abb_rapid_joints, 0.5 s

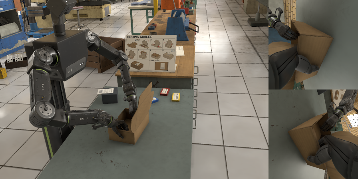R joints 42 49 -84 106 41 -27 -35, 439 -107 48, 52 -3 -86, -4 100 -6, 9, tips 12 27 104, 18 49 105, 3 48 106, -11 47 102, -23 46 92. L joints 29 48 -73 104 27 -27 -33, 441 124 23, 59 9 -80, -2 99 10, 4, tips 12 -29 105, 17 -46 105, 3 -45 106, -11 -44 103, -23 -43 92. Torso joints 830. Base. Camera 1020 -1177 900, -38 82 -43, 92 39 -6
T_ROB_R: MoveAbsJ [41.9,49.3,-84.0,106.4,40.6,-27.2,-34.8], vmax, fine, tool0;
T_ROB_R: g_MoveTo 9.5;
T_ROB_R: Set_thumb [12.5,26.5,104.5];
T_ROB_R: Set_index [18.0,48.9,105.4];
T_ROB_R: Set_middle [3.3,48.3,105.5];
T_ROB_R: Set_ring [-10.9,47.4,102.1];
T_ROB_R: Set_little [-23.0,45.7,91.8];
T_ROB_L: MoveAbsJ [28.9,48.2,-73.1,104.2,26.6,-27.0,-33.3], vmax, fine, tool0;
T_ROB_L: g_MoveTo 4.5;
T_ROB_L: Set_thumb [11.9,-28.5,105.1];
T_ROB_L: Set_index [17.1,-45.8,105.2];
T_ROB_L: Set_middle [3.4,-45.4,106.1];
T_ROB_L: Set_ring [-10.6,-44.2,103.2];
T_ROB_L: Set_little [-23.5,-42.8,91.7];
Set_torso [829.6];
Set_base [0.0,0.0,0.0];

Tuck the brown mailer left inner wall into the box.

T_ROB_R: MoveAbsJ [48.9,54.2,-85.2,118.8,53.8,-36.2,-29.6], vmax, fine, tool0;
T_ROB_R: g_MoveTo 25.0;
T_ROB_R: Set_thumb [12.5,20.4,104.5];
T_ROB_R: Set_index [17.8,57.8,105.3];
T_ROB_R: Set_middle [3.2,58.7,104.5];
T_ROB_R: Set_ring [-10.9,58.2,102.5];
T_ROB_R: Set_little [-23.1,59.0,92.0];
T_ROB_L: MoveAbsJ [26.5,47.2,-71.8,101.8,22.7,-24.9,-32.8], vmax, fine, tool0;
T_ROB_L: g_MoveTo 0.0;
T_ROB_L: Set_thumb [14.5,-47.0,98.9];
T_ROB_L: Set_index [16.8,-38.3,102.4];
T_ROB_L: Set_middle [3.8,-40.0,103.7];
T_ROB_L: Set_ring [-10.5,-39.8,101.2];
T_ROB_L: Set_little [-22.6,-42.4,91.9];
Set_torso [828.6];
Set_base [-0.1,-0.1,0.0];
